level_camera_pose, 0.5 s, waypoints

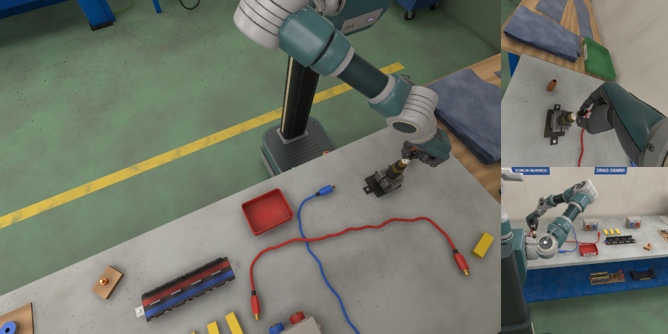R 396 604 337, -1 100 0, 100 1 -2, 3, tips 15 33 125, 16 59 126, 6 43 74, -10 40 66, -21 39 59. Base. Camera 1608, -3 89 46, 100 3 0
R599651334499600500600501498003t500500500i500500500m500500500r500500500l500500500 B500500500

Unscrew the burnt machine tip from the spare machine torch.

R599651334500600500591500542000t501516495i502486495m500500497r500500497l501500497
